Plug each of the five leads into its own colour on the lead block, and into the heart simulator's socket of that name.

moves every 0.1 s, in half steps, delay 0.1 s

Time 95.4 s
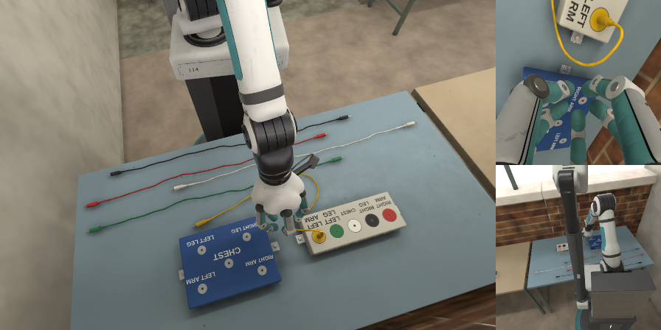C562 R510639288511593466474470408026t500479647i519494647m512517647r488516646l481493646e481507375

R437508514490442526500
R439510513493442526500
R437510511494444528500
R437512511494444528500
R436514512495442527500
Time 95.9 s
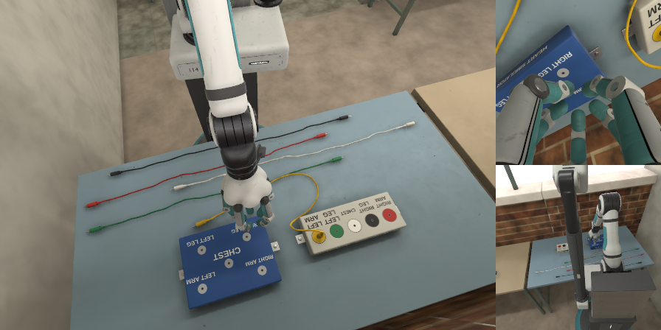C562 R493641291508593464531463412026t500479647i520494647m512517647r488516646l480493646e476505377

R437516511498442527500
R437518511498442527500
R439522513500442526500
R437526514501442524500
R436528512501442524500
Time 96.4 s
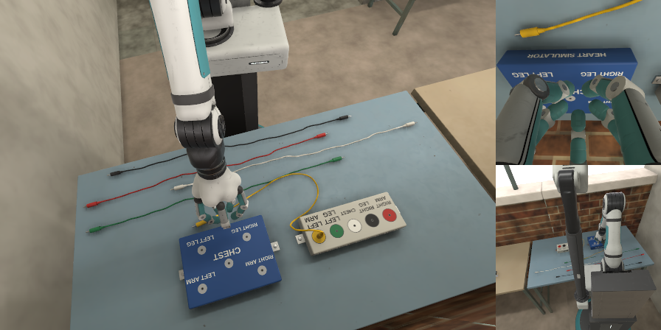C562 R477646295505594466579475443026t500479647i520494647m512517647r488516646l480493646e470505376

R437534511502442522500
R442540510503444520500
R445546511504448518500
R450556511506452513500
R458564508507460509500
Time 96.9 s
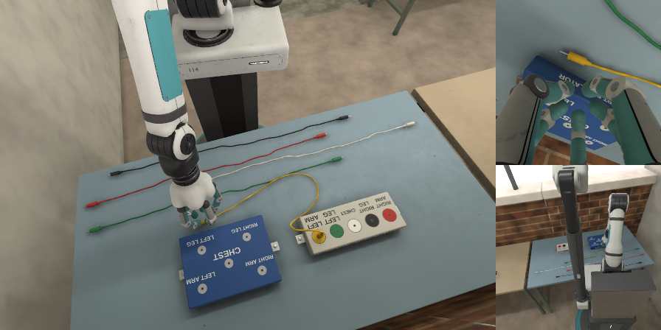C562 R462655297504595471598491485026t500479647i520494647m512517647r488516646l480493646e464509370

R474560505507474505500
R487546503506488501500
R497524502
hold
hold
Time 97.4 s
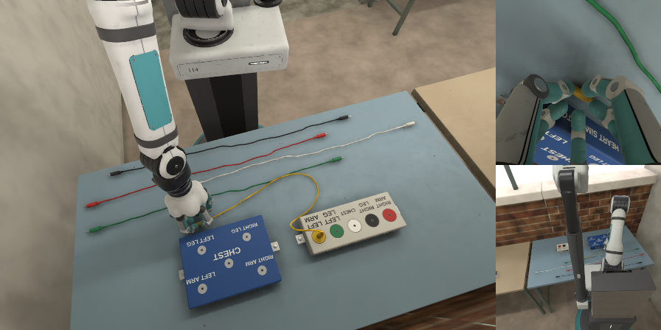C562 R456667298507597477600494505026t500479647i520494647m512517647r488516646l480493646e459517360

hold
R500510503498498501500
R501518504
R502520503
R501516502
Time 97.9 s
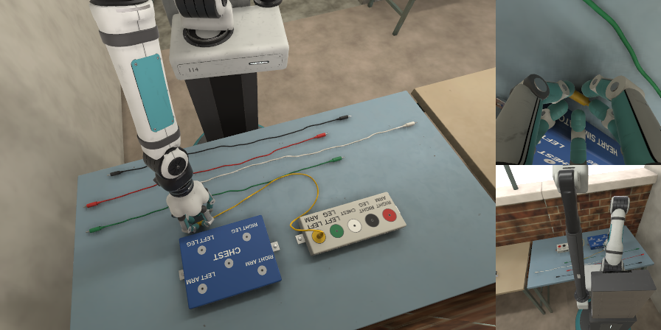C562 R457669299506597476600495506026t500479647i520494647m512517647r488516646l480493646e459518359

hold
hold
hold
Rt500504500i497501500m498497500r502498500l503501500
Rt500506500i495502500m497496500r503497500l504502500
Rm497496500r503496500
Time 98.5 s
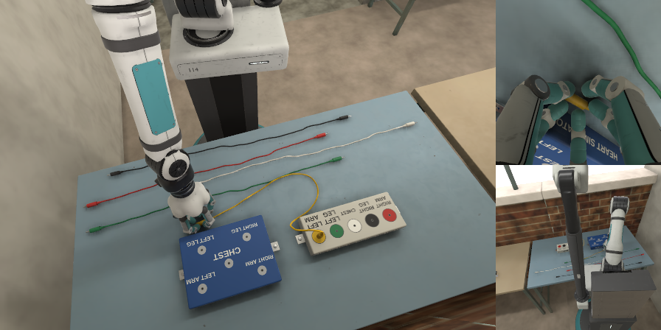C562 R457671299506597476600495506025t500480647i519494647m512517647r488516646l481493646e459519357

Rt500506500i495502500m497495500r503496500l504502500
Rt500506500i495502500m499499500r500499500l500499500
Rt500506500i495502500l500499500
Rt500507499i494502499r500500499
Rt500502498i494502499
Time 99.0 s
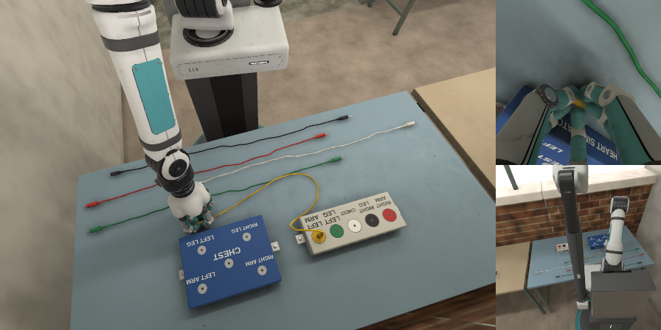C562 R457670299506597476600495506015t500488648i512497647m510514647r489514647l482495647e459519358

Ri493501501
Rt500500499i492501502
Rt500504499i497500497m498497498r502498499l503501498
Rt500505499
R494504499
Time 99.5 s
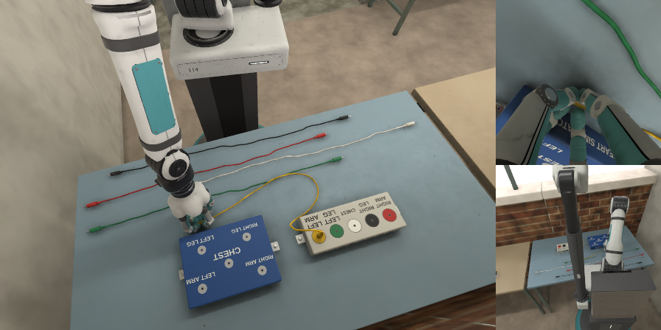C562 R457671299506597476600495506014t500489647i508499649m510513647r489514647l483494647e459519358

R485504497
R471504492
R459504489
R449504487
R446504487
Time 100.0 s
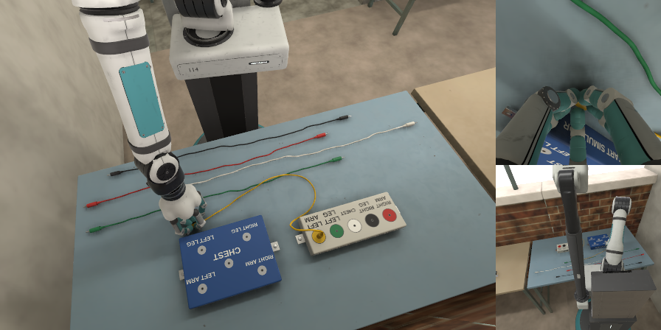C562 R450671297507597476600495507013t500491647i509500646m511514647r489514647l483495646e456520357

R442502485
R439504484m497496498
R442504485
R443502486
R445502485
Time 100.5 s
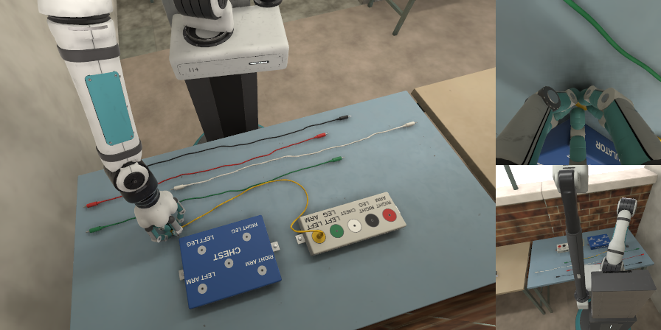C562 R436671292507597477600495507013t500491647i509500646m511514647r489513647l483495646e448522356

R450504486
R461504490
R472502494
R482502496
hold
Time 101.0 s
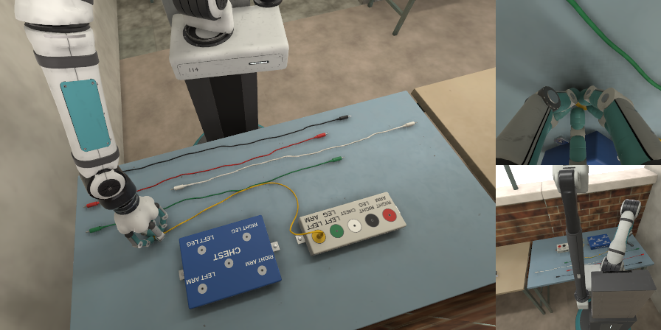C562 R425670289507597476600495506013t500491647i509500646m511514647r489513647l483495646e442525356

hold
hold
Rt500501499i498498499m497497498l502500500
Rt500496499i504496500m499500499r500501499l499499500
Rt500490499i510494500m501503499r498504500l497499500
Rt500488499i511494500m502504499l496499500
